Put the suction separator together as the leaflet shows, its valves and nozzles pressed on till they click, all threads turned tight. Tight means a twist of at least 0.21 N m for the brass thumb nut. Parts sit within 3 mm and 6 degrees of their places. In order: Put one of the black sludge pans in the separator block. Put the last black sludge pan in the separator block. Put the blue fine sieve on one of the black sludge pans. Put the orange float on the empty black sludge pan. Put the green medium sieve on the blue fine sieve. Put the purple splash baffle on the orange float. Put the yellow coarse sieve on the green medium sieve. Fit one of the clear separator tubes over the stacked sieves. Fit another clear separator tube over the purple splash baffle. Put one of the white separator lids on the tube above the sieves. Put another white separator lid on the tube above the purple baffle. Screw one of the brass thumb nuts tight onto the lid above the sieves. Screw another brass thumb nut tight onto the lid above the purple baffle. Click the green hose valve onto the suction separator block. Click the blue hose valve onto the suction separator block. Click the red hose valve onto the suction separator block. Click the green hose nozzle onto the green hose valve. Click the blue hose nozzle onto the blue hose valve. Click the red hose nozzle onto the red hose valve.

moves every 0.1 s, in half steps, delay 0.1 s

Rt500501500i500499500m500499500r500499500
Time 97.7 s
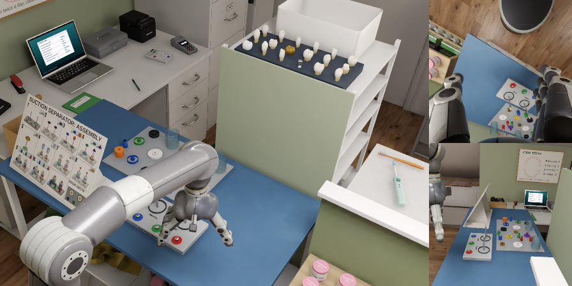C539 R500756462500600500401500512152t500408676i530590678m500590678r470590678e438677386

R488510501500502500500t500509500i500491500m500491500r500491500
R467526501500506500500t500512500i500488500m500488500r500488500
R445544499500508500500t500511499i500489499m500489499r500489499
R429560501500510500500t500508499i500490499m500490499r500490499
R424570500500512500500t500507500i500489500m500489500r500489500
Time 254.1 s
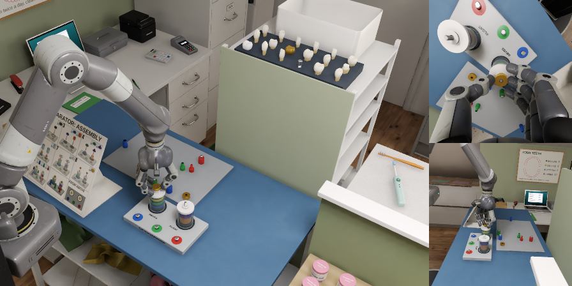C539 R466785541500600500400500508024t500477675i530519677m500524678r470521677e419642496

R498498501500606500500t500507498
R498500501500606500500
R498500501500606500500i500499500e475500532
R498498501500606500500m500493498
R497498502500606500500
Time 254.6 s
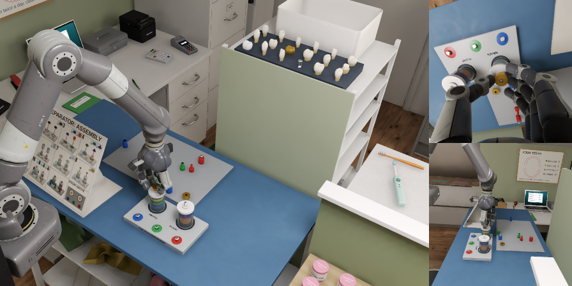C539 R466785541500600501454500589024t500477676i530519677m500524678r470520677e413642503

R498500501500606500500
R498500501500606500500r500499500
R499500503500606500500
R499500503500606500500
R499500503500606500500
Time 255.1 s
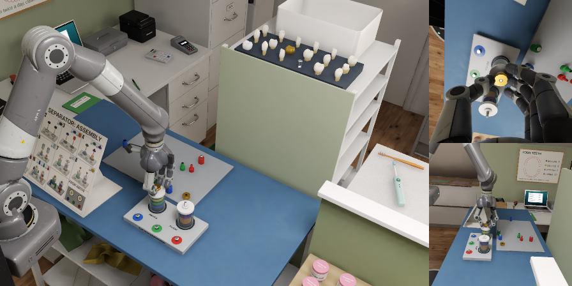C539 R466785541500600500552500585024t500477676i530518677m500524678r470519677e407643510

R499500503500606500500
R502500503500606500500
R502500503500606500500
R502500503500606500500t500508497e471514537
R502500503500606500500
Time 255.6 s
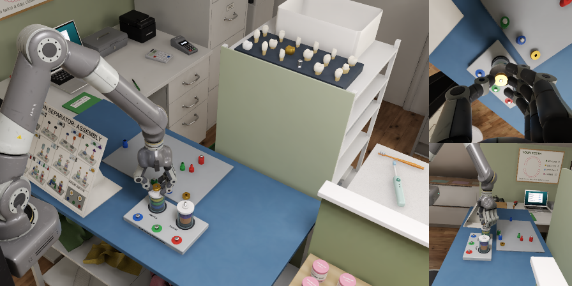C539 R466785541500600500600500501024t500477676i530518677m500524678r470519677e401645519

R504500502500606500500
R503500501500606500500t500508498m500493498
R503500501499606498500
R503500501499606498500
R503500501500606500500
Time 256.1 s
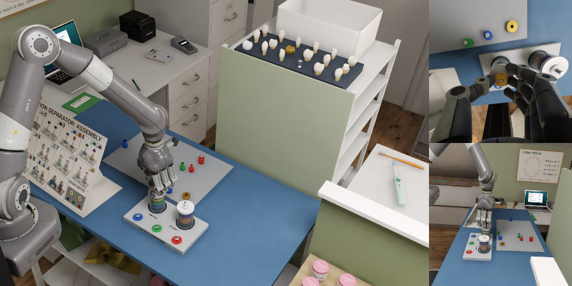C539 R465785542500600500561500421023t500477676i530518677m500524678r470519677e394649527

R503500498500606500500m500492498
R503500498500606500500t500507498
R503500498500606500500e465544550
R502500496500606500500t500506498m500493498
R501500497500606500500r500501500
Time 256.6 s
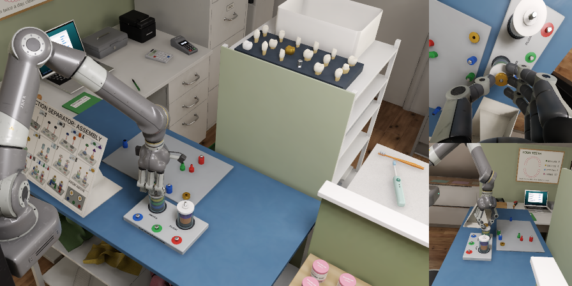C539 R466785542500600501456501410023t500477676i530518677m500524678r470519677e384661541

R501502497498606501500
R501502497498606501500t500505498
R499500498500580500500
R499500498500538500500
hold
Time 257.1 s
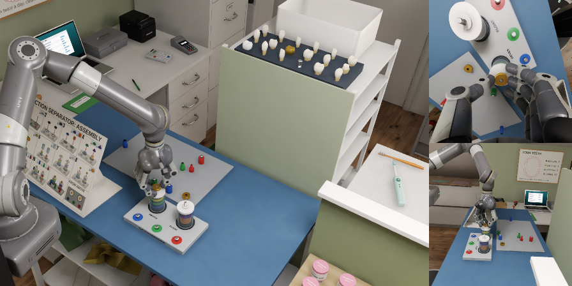C539 R466785542500600500405500467024t500477676i530518677m500524678r470520677e378673550

Rt500508497m500493498r500499500
R499500498
Ri500499500m500492498
Rt500506498m500494498
Rt500502500i500499500m500498500
Rt500499500i500501500m500501500r500501500
Rt500498500i500503500m500502500r500503500
Rt500497500i500505500m500504500r500505500
Rt500496500i500506500m500504500r500505500
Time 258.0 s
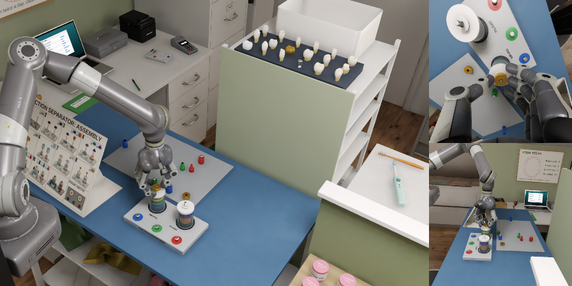C539 R466785542500600500406500467028t500475676i530520677m500526678r470521677e378673550

Ri500504500m500502500
Rt500497500i500503501
Ri500503501r500502501
Ri500503501r500502501
R500500500500492500500r500502501
R500500500500454500500i500502501
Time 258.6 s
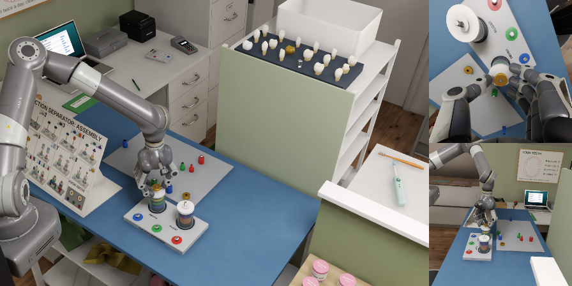C539 R466785542500600500406500467034t500471676i530526678m500528679r470526678e378673550

R500500500500414500500r500501500
R501498497500394500500r500501500
R500498500500390500500
R500500500500392500500
R500500500500392500500
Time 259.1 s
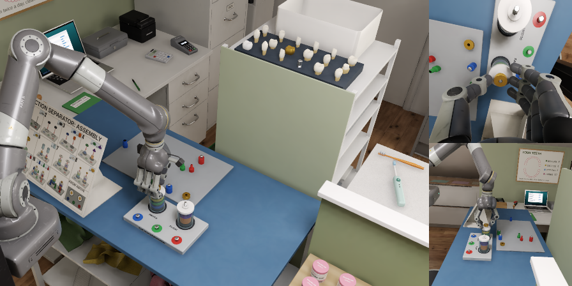C539 R466785542500600500474500403034t500471676i530527678m500528679r470527678e386659539

R500498500500392500500
R500498500500392500500
R500500500500392500500
R500500500500392500500
R500498500500392500500
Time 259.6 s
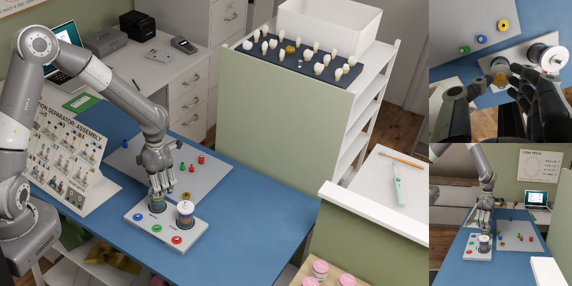C539 R466785542500600500570500429034t500471676i530527678m500528679r470527678e395650527

R499498498500392500500
R499500498500392500500
R500500500500392500500
R500500500501392502500
R500500500501392502500
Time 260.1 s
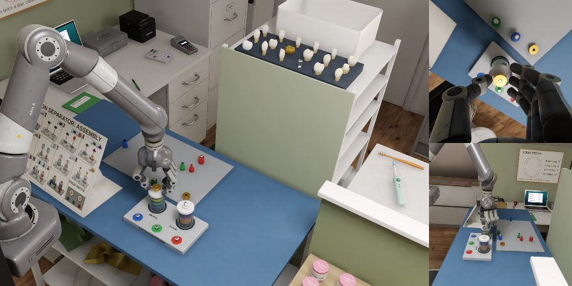C539 R466785541500600500597500525034t500471676i530527678m500528679r470527678e403645516

R500498500500392500500
R500500500500392500500
R500500500500392500500
R500500500500392500500
R500500500500392500500e518496480
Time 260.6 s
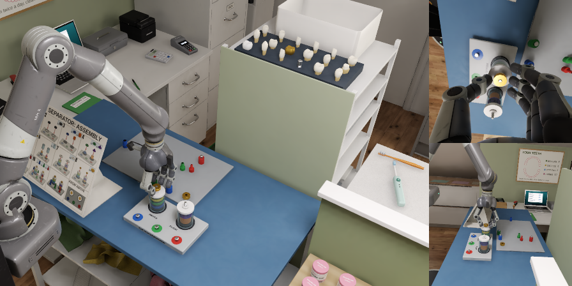C539 R466785542500600500527500596034t500471676i530527678m500528679r470527678e409642508

R500500500500392500500
R500500500500392500500
R500500500500392500500
R500498500500390500500
R500498500500392500500
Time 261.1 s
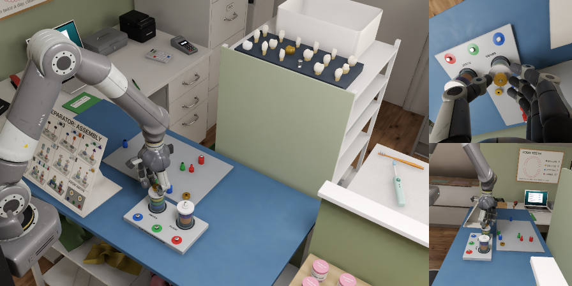C539 R466785542500600500430500571034t500471676i530527678m500528679r470527678e415642501

R500500500500392500500
R500500500500398500500
R500500500500438500500
R500500500500480500500
hold
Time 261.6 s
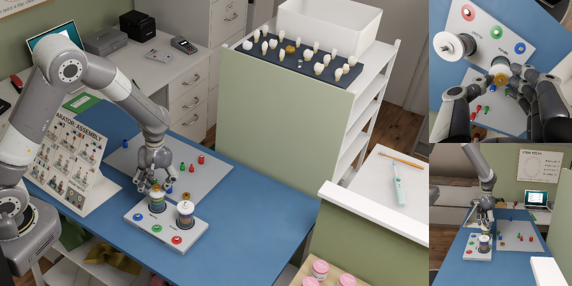C539 R466785542500600500400500510034t500471676i530527678m500528679r470527678e419642496

hold
Rt500509500i500491500m500491500r500492501
Rt500503499i500498499m500498499r500499500
Rt500509498i500495499m500495499r500496499
Rt500514494i500494497m500492497r500494497
Rt500519493i500491497m500489497r500491497
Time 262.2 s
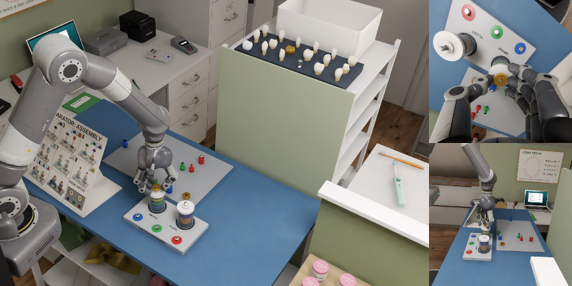C539 R466785542500600500401500510027t500475676i530523678m500525678r470523678e419642496

hold
R497498499500524500500i500495499m500487496r500495499
R496498500500564500500t500516494i500497500m500486496
R496500500500592500500m500485496r500498500
R496500500500602500500t500516494
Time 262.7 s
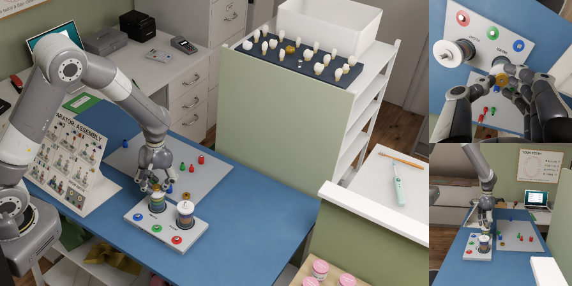C539 R467785541500600500409500541024t500478675i530513675m500526678r470514675e417642499

R496498500500604500500i500499500r500499500e474500530
R495498503500604500500
R496500505500604500500t500516494i500499500m500483495r500499500
R498500504500602500500
R498498504500602500500
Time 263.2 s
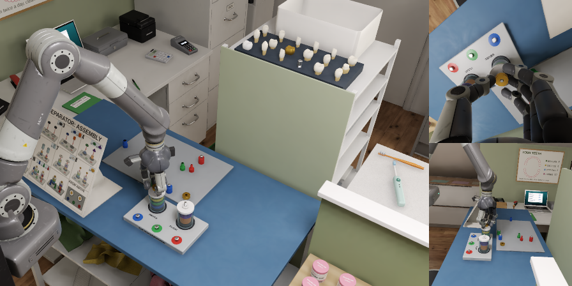C539 R466785541500600500483500598024t500478675i530512675m500525678r470513675e411642506

R499500506500604500500
R499500506500604500500
R501500506500602500500
R501500506500602500500
R503498505500604500500
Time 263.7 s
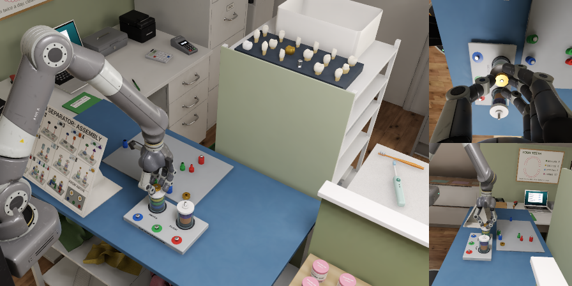C539 R466785541500600500564500577024t500478675i530512675m500525678r470513675e407643511

R503500505500604500500
R505500504500602500500e472514538
R505500504500580500500
R506498506499540498500
Rt500517494i500499500r500499500
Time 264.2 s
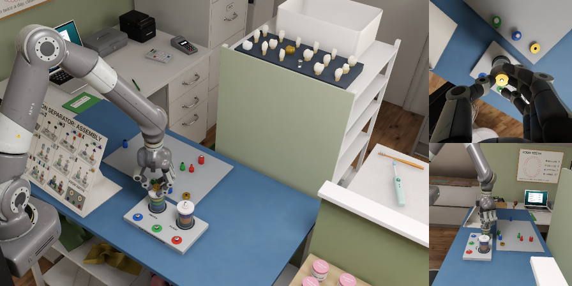C539 R465786541500600500600500497023t500479675i530512675m500524678r470513675e400646519

hold
Rm500484495
R506500501500526500500
R506500501502570499500
R506498501502574499500
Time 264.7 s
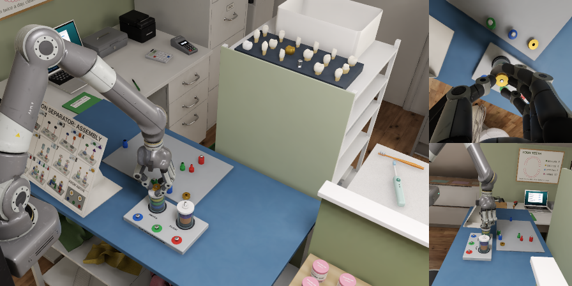C539 R465786541500600500597500478022t500479675i530511675m500525678r470512675e398647522

R507498500500540500500
hold
hold
R506500499500548500500
R506500499500588500500
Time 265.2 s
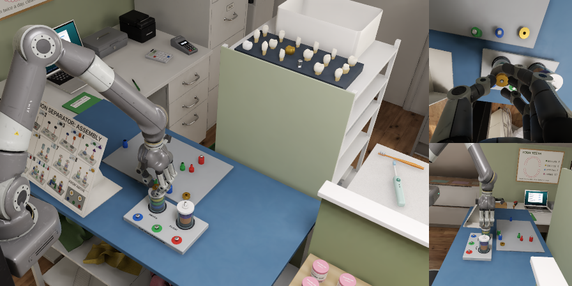C539 R465785542500600500586500449022t500479675i530511675m500525679r470512675e396648525

R506500499499566498500
hold
hold
hold
Rt500508497m500491498
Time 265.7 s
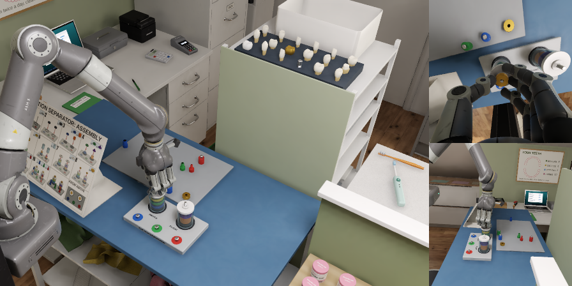C539 R465785542500600500562500422023t500479676i530511675m500525679r470512675e393650528

R505500497500504500500t500500499m500499500
Rt500498500i500502500m500501500r500502500
R505500497t500498500i500503500m500503500r500503500
Rt500498500i500505500m500504500r500505500
Rt500494499i500512501m500508499r500511501
Rt500491499i500514502m500505499r500513502
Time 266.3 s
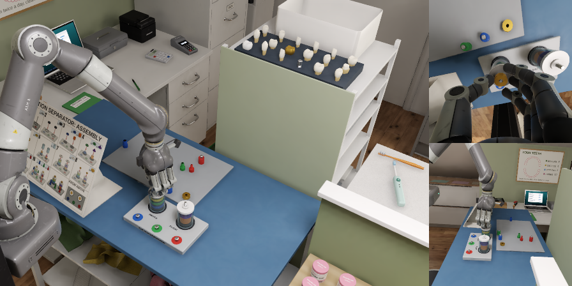C539 R466785542500600500561500421033t500474676i530516675m500530679r470517675e394650528

Rt500491499i500513502m500501499r500512502
Rt500495500i500508502r500508502
Rt500499501
Ri500502501
Rr500501500
Ri500501500r500501500
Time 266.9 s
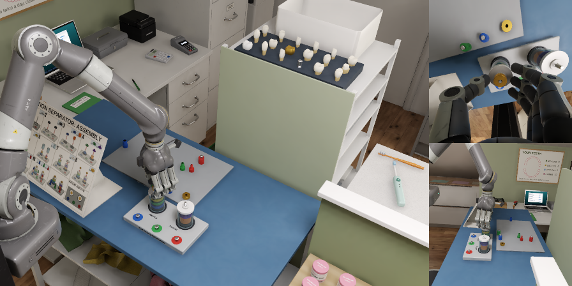C539 R466785542500600500561500421041t500467676i530530678m500531678r470530678e394650528

hold
R503488501500494500500
R508468505500482500500
R518464510500464500500
R528476518500446500500
R534490521500436500500
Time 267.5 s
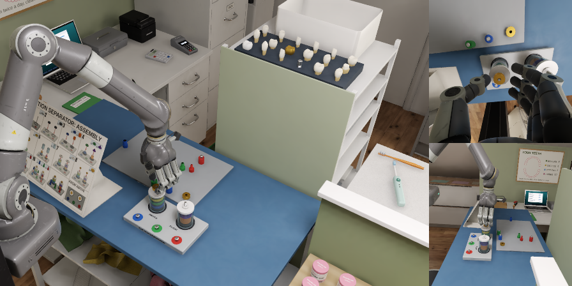C539 R469780543500600500575500434041t500467676i530530678m500531678r470530678e394648525

R537500522500432500500
R534506521500430500500
R534512521500430500500
R535516523500432500500
R535516523502432499500
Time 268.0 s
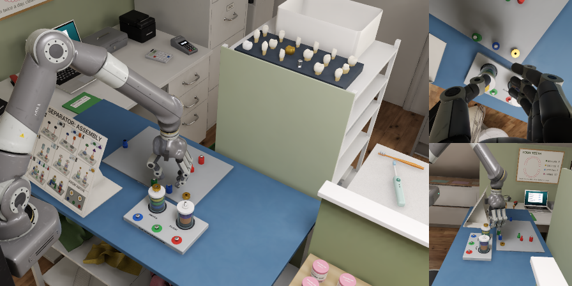C539 R479782550500600499600500501041t500467676i530530678m500531678r470530678e407651523

R534518521502432499500
R536524520500432500500
R534534521500432500500
R534546521502434499500
R528550515502446499500
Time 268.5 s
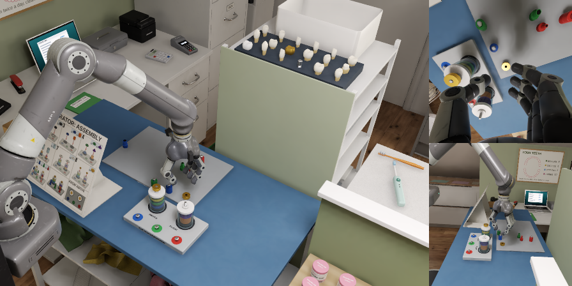C539 R489790556500600500578500562041t500467676i530530678m500531678r470530678e420658523

R517548508502468499500
R506538506502486499500
R501518502
R500504500
hold
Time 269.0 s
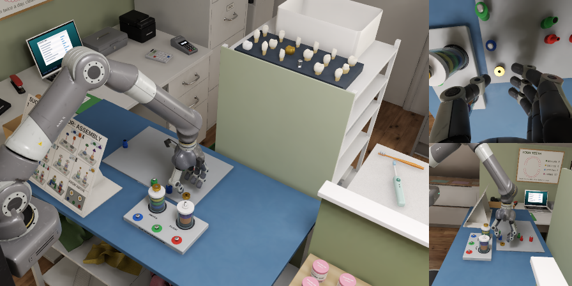C539 R491798557500600500568500574041t500467676i530530678m500531678r470530678e425663525

R500500500500500500500
hold
hold
R499514498
R499530498
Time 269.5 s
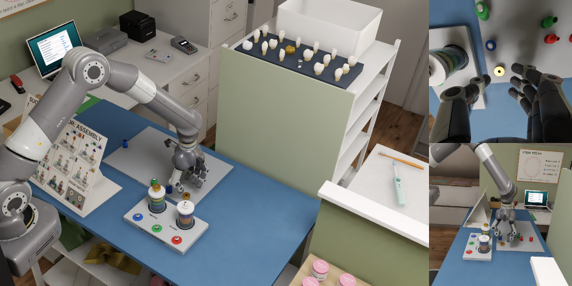C539 R492798557500600500568500574041t500467676i530530678m500531678r470530678e425663525

R500542500
R500544500e510526517
R499538498
R500526500
R500514500
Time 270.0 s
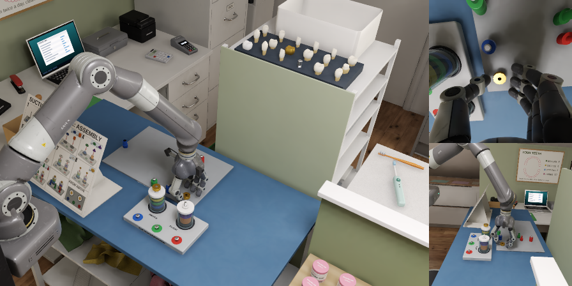C539 R491809557500600500568500573041t500467676i530530678m500531678r470530678e428670528

hold
hold
Rt500505500i500496500m500496500r500496500
Rt500511500i500490500m500489500r500490500
Rt500504499i500499500m500499500r500499500
Rt500507498i500497499m500497499r500497499
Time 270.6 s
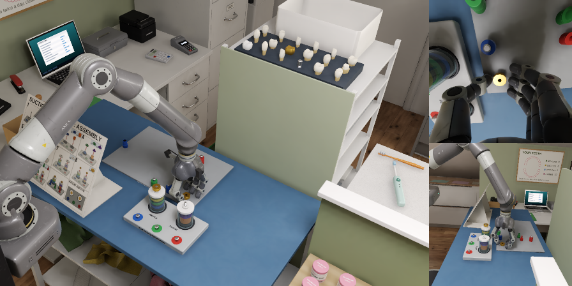C539 R491810557500600500568500573030t500472676i530525678m500525678r470525678e428670528

Rt500509497i500496499m500496499r500496499
hold
R500496500500498500500
R501474497500494500500t500505499m500494499
R501448490500488500500i500499500m500492498r500499500
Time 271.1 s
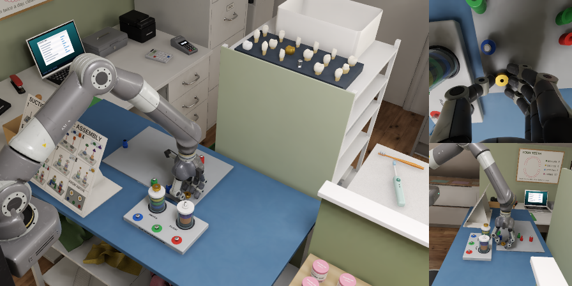C539 R491809557500600500567500574026t500477675i530521677m500527679r470521677e428670528

R500426477501468502500i500499500
R499418461501446502500r500499500
R502428454501436502500t500505499i500499500
R501442452501432502500
R500454453502430503500
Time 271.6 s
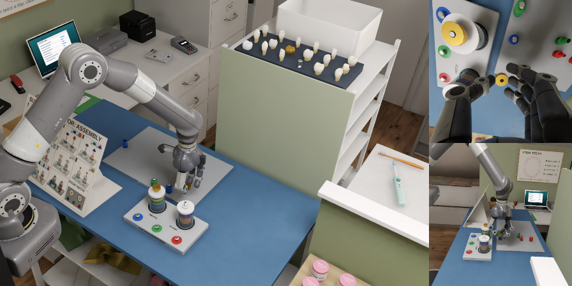C539 R491790548499600501530499595026t500477675i530520677m500526679r470520677e426657516

R501460452502432503500
R501466452501432502500
R500468453503432501500
R500470453504432502500
R501472452504432502500
